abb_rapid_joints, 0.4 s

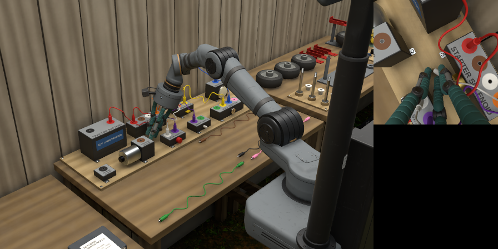R joints 19 -10 60 58 8 65 35, 749 -22 37, 19 33 -92, 94 21 27, 20. Torso joints 722. Base. Camera -398 932 937, 61 -61 -50, -70 -71 1
MoveAbsJ [18.8,-10.4,60.5,58.2,8.1,65.1,35.4], vmax, fine, tool0;
g_MoveTo 19.7;
Set_torso [722.1];
Set_base [0.0,0.0,0.0];

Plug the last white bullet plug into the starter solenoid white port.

MoveAbsJ [18.5,-9.1,62.3,52.8,5.7,69.5,34.7], vmax, fine, tool0;
